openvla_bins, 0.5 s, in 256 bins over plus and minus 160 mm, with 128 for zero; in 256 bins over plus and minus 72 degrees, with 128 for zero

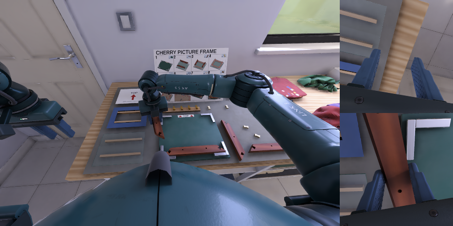R -67 35 537, 1 67 74, 96 -21 17, 35. L -352 68 366, 0 67 74, -99 8 -7, 46. Base. Head -4 48. Camera 1321, 0 -67 -74

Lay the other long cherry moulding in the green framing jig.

212 111 141 126 78 70 1 128 128 128 128 128 128 107 128 128 128 128 128
